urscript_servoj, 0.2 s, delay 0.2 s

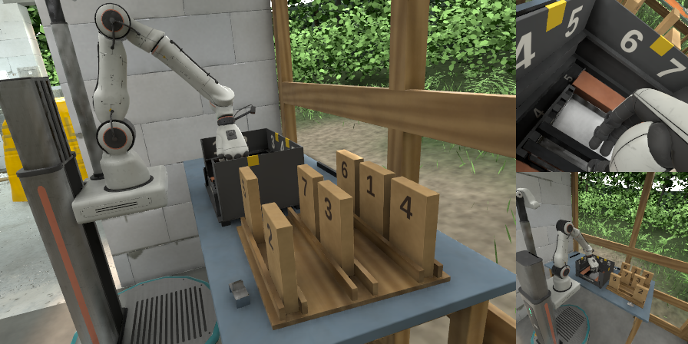R joints -3 6 132 -48 56 103, 464 -54 86, 3 22 -97, -2 -97 -23, 14, tips 21 47 177, 34 82 179, 10 83 178, -14 61 79, -31 59 73. Torso joints 470. Base. Camera 272 -1166 475, 21 92 -32, 96 -26 -11
servoj([-0.0475, 0.1015, 2.3059, -0.8397, 0.9733, 1.8058])
rq_move(229)
set_thumb([0.021, 0.047, 0.177])
set_index([0.034, 0.082, 0.179])
set_middle([0.010, 0.083, 0.178])
set_ring([-0.014, 0.061, 0.079])
set_little([-0.031, 0.059, 0.073])
set_torso([0.470])
set_base([0.000, 0.000, 0.0000])

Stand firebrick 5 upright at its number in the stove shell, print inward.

servoj([-0.0083, -0.0445, 2.2933, -0.8578, 1.0828, 1.5280])
rq_move(196)
set_thumb([0.021, 0.037, 0.176])
set_index([0.034, 0.094, 0.178])
set_middle([0.009, 0.094, 0.178])
set_ring([-0.014, 0.057, 0.089])
set_little([-0.030, 0.056, 0.080])
set_base([0.000, 0.000, 0.0005])
